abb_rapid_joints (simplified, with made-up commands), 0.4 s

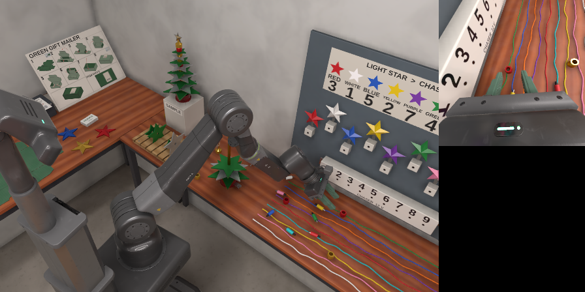R joints 35 54 86 -84 30 -56, 548 -484 80, 14 -71 -69, -99 -11 -9, 40. Torso joints 427. Base. Camera -365 -581 1112, 62 39 -68, 53 -85 0
MoveAbsJ [34.8,53.7,86.3,-84.3,30.3,-55.6], v10, fine, tool0;
g_MoveTo 40.4;
Set_torso [426.6];
Set_base [0.0,0.0,0.0];

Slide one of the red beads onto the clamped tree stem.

MoveAbsJ [36.9,60.5,76.7,-78.8,28.7,-70.4], v150, fine, tool0;
Set_base [0.1,0.1,0.0];
